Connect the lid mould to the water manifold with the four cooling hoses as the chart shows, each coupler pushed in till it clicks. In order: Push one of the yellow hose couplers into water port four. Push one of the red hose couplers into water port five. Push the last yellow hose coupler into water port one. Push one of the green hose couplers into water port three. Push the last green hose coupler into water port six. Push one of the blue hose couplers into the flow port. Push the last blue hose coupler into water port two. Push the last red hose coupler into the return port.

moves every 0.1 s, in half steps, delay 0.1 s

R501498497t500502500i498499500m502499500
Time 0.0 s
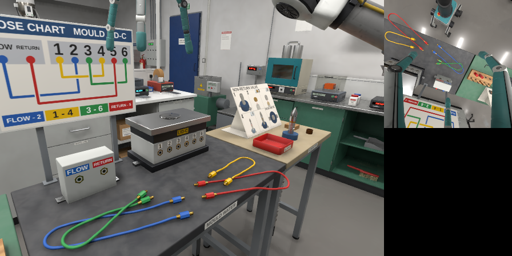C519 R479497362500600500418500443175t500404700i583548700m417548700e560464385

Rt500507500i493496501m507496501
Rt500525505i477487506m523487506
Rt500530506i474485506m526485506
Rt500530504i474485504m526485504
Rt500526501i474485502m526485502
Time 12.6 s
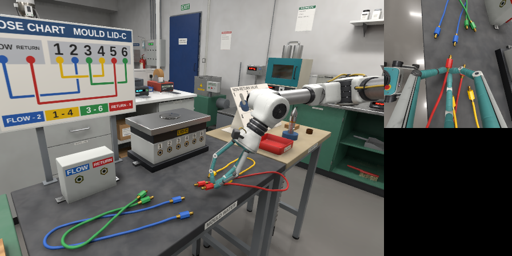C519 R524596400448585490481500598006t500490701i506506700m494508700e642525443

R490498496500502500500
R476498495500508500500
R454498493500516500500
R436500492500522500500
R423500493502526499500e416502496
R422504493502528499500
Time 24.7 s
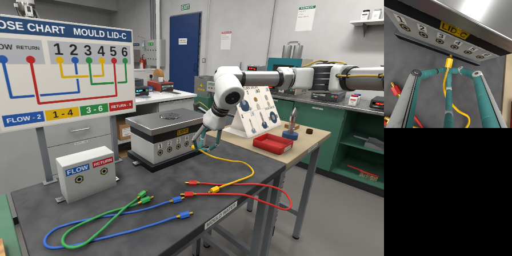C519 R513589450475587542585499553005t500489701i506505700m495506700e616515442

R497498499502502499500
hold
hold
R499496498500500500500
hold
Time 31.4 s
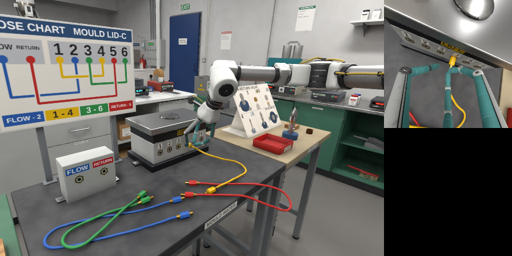C519 R507583451471587540580499560017t500468700i507503699m494503700e614513441

R521488398501430502500
R522498391502422504500
R520504390502422504500
R517512400500428504500
R514520412499438503500
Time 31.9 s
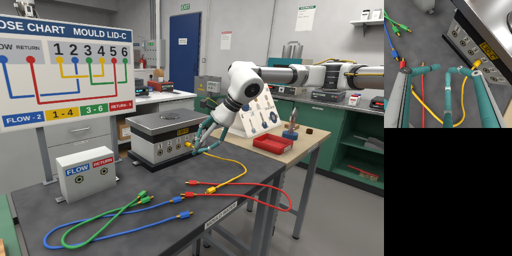C519 R510582429453585521540499592016t500471699i506503700m494503700e627513444

R509534433499452503500
R506546452498466501500
R504554472e512526497
R503550486500492500500
R501540493
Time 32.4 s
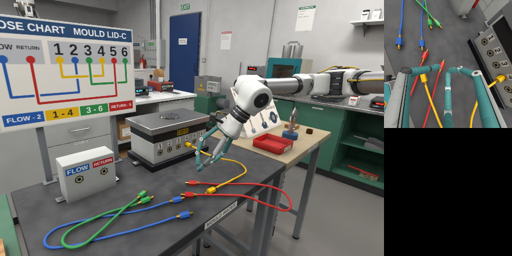C519 R512589417448585506513500599016t500471699i506503700m494503700e632519444

R500526496
R499514498
R499506498
hold
hold
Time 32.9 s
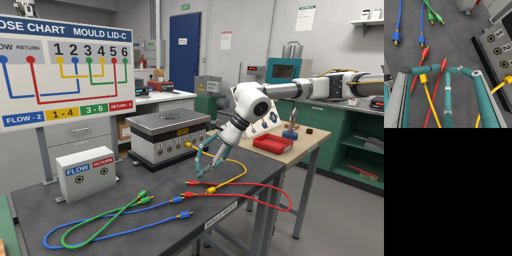C519 R512595417447585506512500599016t500471699i506503700m494503700e632521443

hold
R500504496
R500512496500502500500
R500524496500504500500
R498530496
R498532496
R498530496
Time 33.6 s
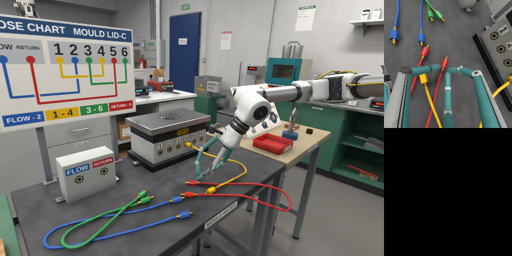C519 R512598416448585507513500599016t500471699i506503700m494503700e632523443

R501524497
R499518498
hold
hold
R500500496
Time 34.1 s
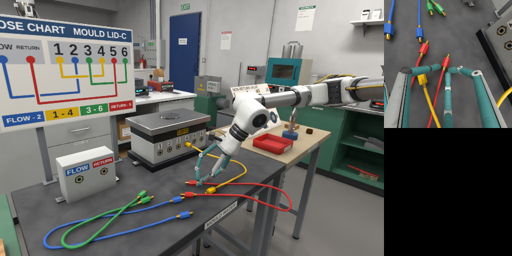C519 R512604416448585507513500599016t500471699i506503700m494503700e632526442

hold
hold
hold
R499498498t500506502
hold
Rt500508501
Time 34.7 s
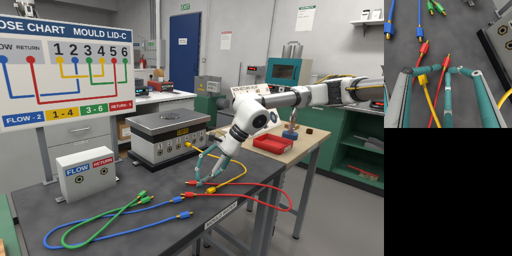C519 R512604416448585507513500599013t500474701i506503700m494503700e632526442

Rt500511500
Rt500511499
Rt500512499
Rt500513497
Rt500515496
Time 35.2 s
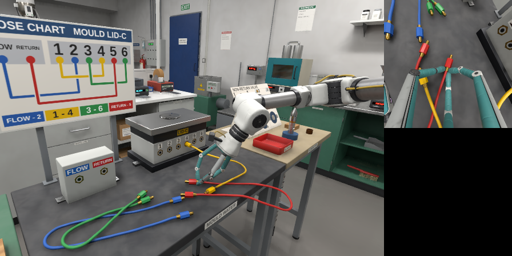C519 R512604416448585507513500599007t500485701i506504700m494504700e632526442

Rt500517494i500495499
Rt500517494i500492499
Rt500517494i500488498
Rt500517494i499485497
Ri497484496
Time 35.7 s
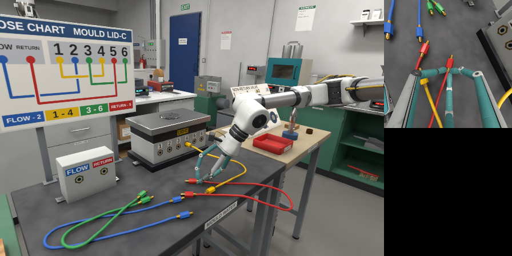C519 R512604416448585507513500599006t500490701i506507700m495508700e632526442

hold
hold
R498494496
R498486496
R498470496
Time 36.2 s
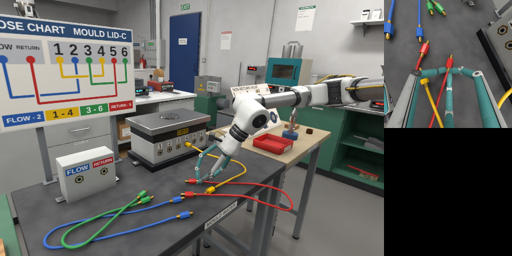C519 R512604416448585507513500599006t500490701i506506700m495508700e632526442

R501454497
R501436497
R499428498
R499436498
R499450498
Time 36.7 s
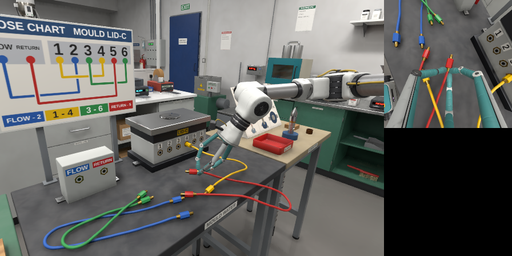C519 R512593416447585507513500599006t500490701i506506700m494508700e632521443

R501470497
hold
hold
hold
hold
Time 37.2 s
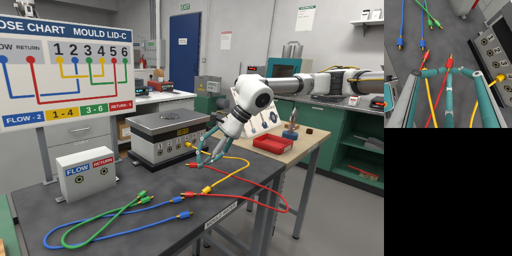C519 R512588416448585507513500599006t500490701i506506700m494508700e632518444

R506490498500504500500
R513482499500510500500
R523474508501520497500
R530472520500530496500
R532472541500544496500e508470503
R533474560500556494500e503472503
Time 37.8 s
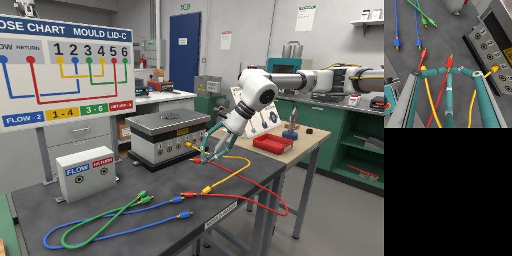C519 R516585419450585513526500597006t500490701i506506700m494508700e634516444

R530480578500566494500
R527490593499570492500
R520500600499570492500
R512508601497566493500
R501516597498556494500
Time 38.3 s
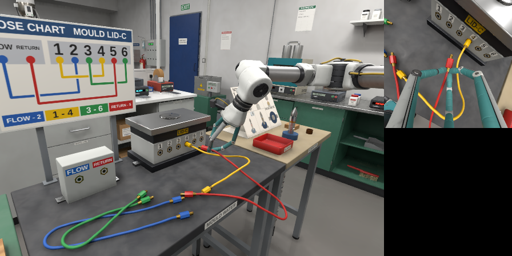C519 R523583439465588533567499574006t500490701i506506700m494508700e632512444

R494522589498546496500
R486524575501534497500
R479522560501522497500
R479514539502512499500
R483506522
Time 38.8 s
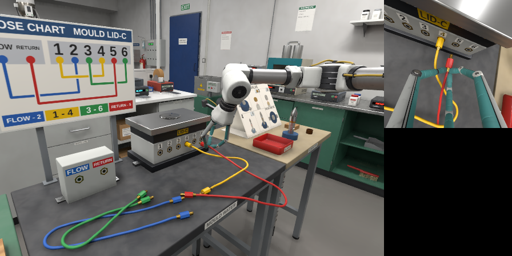C519 R522588457478589540585498552006t500490701i506506700m494508700e625514443

R490500508
hold
hold
hold
R496500502
R493500505500502500500
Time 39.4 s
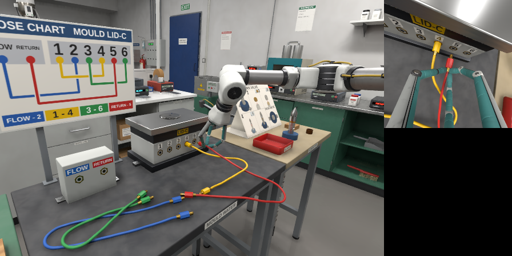C519 R520588459478589540586498551006t500490701i506506700m494508700e623515443

R489502509
R486502512
R486500512
R486500512
R487498510
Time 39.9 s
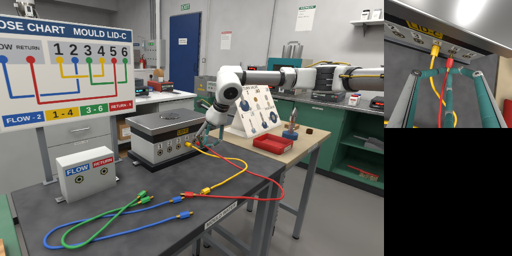C519 R518589462479589540586498550006t500490701i506506700m494508700e621515443

R487498510501500502500
R490496506
R490496508t500505498i500496499
Rt500508497i500493499
Rt500511496i500489499
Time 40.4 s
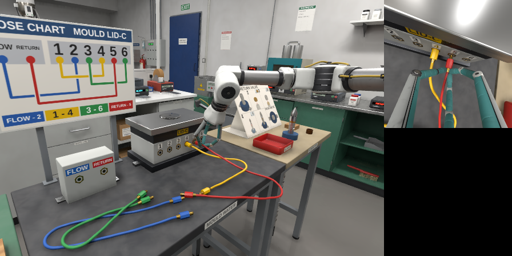C519 R516589463479589540586498550006t500490701i505507700m494509700e620515442

Rt500514495i501486499
Rt500516494i501486499
Rt500517494i500486498
hold
R495498504
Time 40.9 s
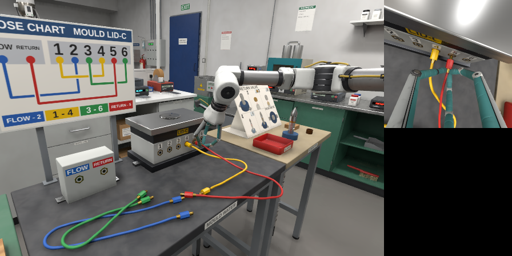C519 R516589463479589540586498550007t500490700i504508700m493509701e619515442

R498498501
R503498497
R509498490
R510498487503500503500
R510498487507500506500
R505498491507500506500
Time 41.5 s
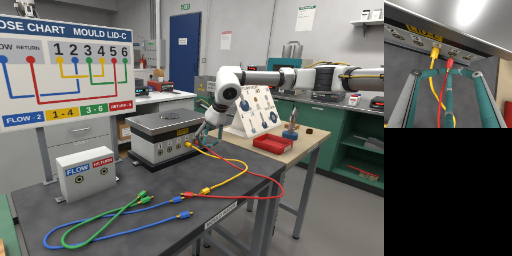C519 R517589462478589541586498550007t500490700i505507700m493509701e621515443

R497498499506500504500
R493498505
R490498508
R490496508
R492496506
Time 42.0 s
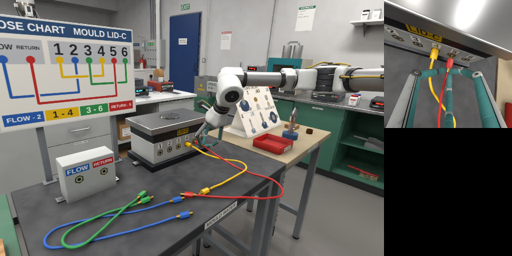C519 R516589463476587544586499550007t500490700i505507700m493509701e622516443

R493496503
hold
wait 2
R493496505
R489496509
R485496515
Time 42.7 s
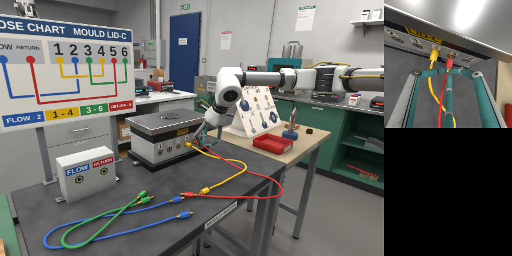C519 R516589464476587543586499550007t500490700i505507700m493509701e621516442

R483494518
R482492520
R482492525
R481492527t500504499i502494499
R482492529t500505499i504489499
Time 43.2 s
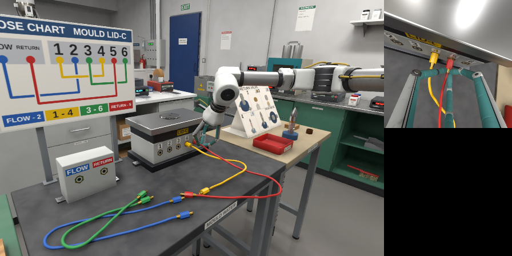C519 R514589465476587542586499551007t500491700i504508700m493509701e619516442

Ri503488498
hold
R489496515t500504499
R494498511i503487499
R499500503
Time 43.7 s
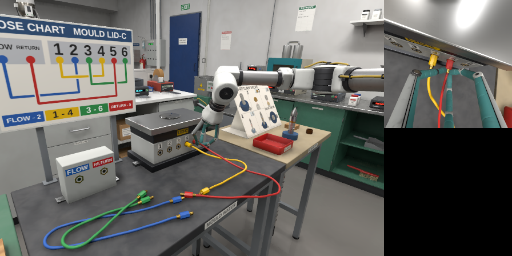C519 R513589466476587542586499551008t500490700i503508699m492509701e618516442

R503500497
R505500491
R505500491i503493500
R502500490i503491500
Rt500505499i503489500
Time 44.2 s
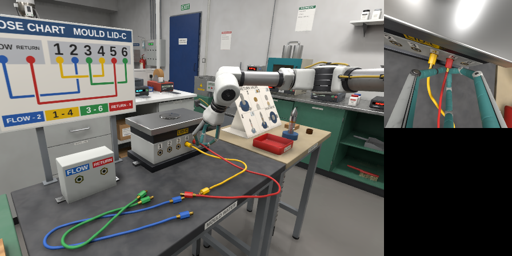C519 R514589466475587544586499550007t500488701i506506700m494507700e620516442

R501500493i502487499
Ri501486498
Ri499486497
hold
Rt500494498i498498498
Rt500495498i497497497
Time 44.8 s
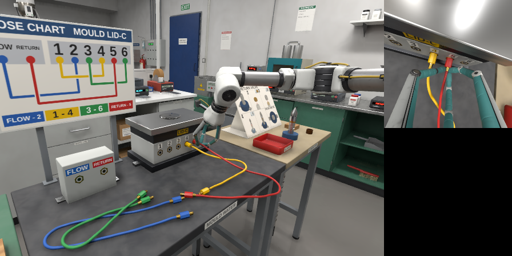C519 R515589465476586544587499550006t500487701i507504700m495506700e620516442

Rt500495498i496496497
Rt500490500i495496498
Rt500488501i494495498
Rt500488502
Rt500493501i493494499
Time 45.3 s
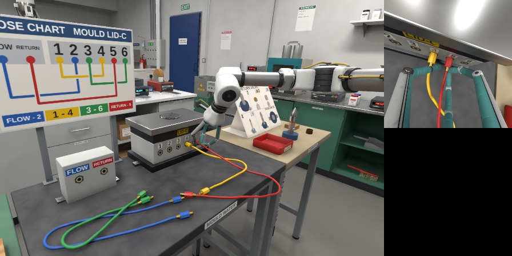C519 R515589465476586544587499550014t500474700i506504699m495505700e620516442

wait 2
Rt500498500
Ri494496496
Rt500498500i495496496
Ri497497497
Rt500497501i497498497
R497496493i497498498
R497490493i498498499
R498482490500498500500t500497501i498498500
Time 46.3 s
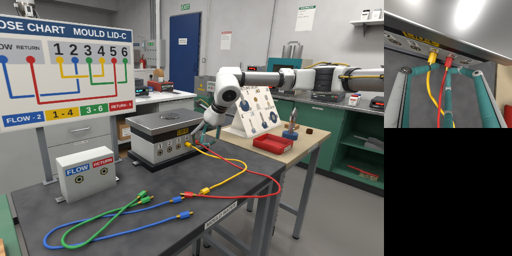C519 R515589465476587544587499550018t500467701i505503698m494504700e620516442

R499472483500492500500i498498501
R502464473501486502500t500499500i498499502
R504462457501472502500t500501499i499499502
R506464446501460502500t500504498i501501500
R509474433500444500500t500505499
